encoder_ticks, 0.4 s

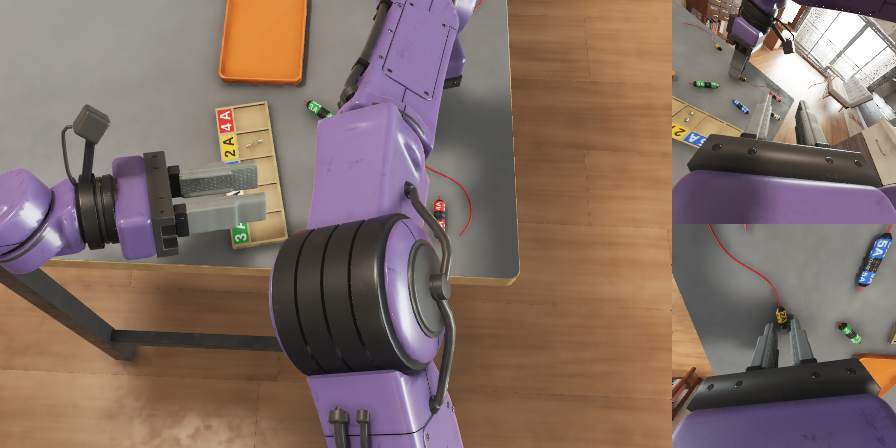R joints 126 -12 -27 68 54 -79 -5, 619 -297 22, 0 0 -100, -10 99 0, 21. L joints 108 31 65 104 45 -21 87, 490 -118 126, 10 -98 -16, -90 -16 40, 36. Torso joints 576. Camera 200 -170 769, 36 -4 -93, -11 -99 0
3482,1906,1736,2816,2666,1148,1996,21,3273,2400,2790,3234,2554,1812,3040,36,576

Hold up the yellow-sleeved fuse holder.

3473,1907,1738,2819,2664,1163,1989,21,3272,2400,2790,3234,2554,1812,3040,36,576
